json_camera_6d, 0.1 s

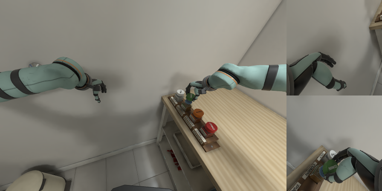R 256 3 514, 1 73 68, -23 -66 72, 39, tips 13 13 105, 18 65 106, 4 65 106. L -204 0 468, 1 73 68, -6 68 -73, 55, tips 13 -6 105, 18 -74 106, 4 -73 105. Base. Camera 494, -1 -73 -68
{"right": {"position": [0.256, 0.003, 0.514], "rotation": [-0.973, 0.165, -0.165, -0.233, -0.658, 0.716], "gripper": 0.039, "thumb": [0.013, 0.013, 0.105], "index": [0.018, 0.065, 0.106], "middle": [0.004, 0.065, 0.106]}, "left": {"position": [-0.204, 0.000, 0.468], "rotation": [0.998, 0.035, -0.053, -0.063, 0.679, -0.731], "gripper": 0.055, "thumb": [0.013, -0.006, 0.105], "index": [0.018, -0.074, 0.106], "middle": [0.004, -0.073, 0.105]}, "base": [0.000, 0.000, 0.000]}

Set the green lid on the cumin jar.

{"right": {"position": [0.255, 0.006, 0.515], "rotation": [-0.973, 0.164, -0.165, -0.233, -0.659, 0.716], "gripper": 0.023, "thumb": [0.014, 0.029, 0.102], "index": [0.018, 0.055, 0.104], "middle": [0.004, 0.059, 0.104]}, "left": {"position": [-0.204, 0.000, 0.467], "rotation": [0.998, 0.035, -0.053, -0.063, 0.680, -0.730], "gripper": 0.055, "thumb": [0.014, -0.005, 0.105], "index": [0.018, -0.074, 0.106], "middle": [0.004, -0.073, 0.105]}, "base": [0.000, 0.000, 0.000]}
